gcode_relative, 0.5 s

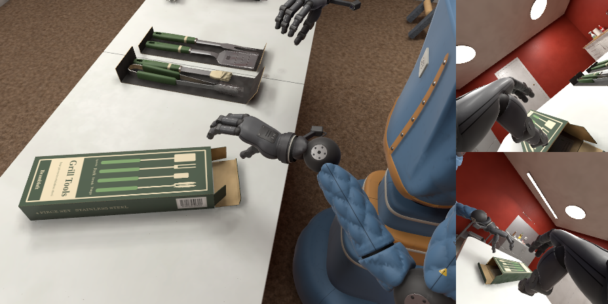R 442 -159 270, 33 63 -71, 32 63 71, 60, tips 17 8 124, 27 84 125, 6 85 124, -16 85 121. L 530 159 172, 66 -13 -74, -73 15 -67, 78, tips 17 1 124, 28 -94 125, 6 -93 125, -17 -94 121. Camera 395 701 800, 16 -62 -77, -97 -25 0

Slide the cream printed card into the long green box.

M2
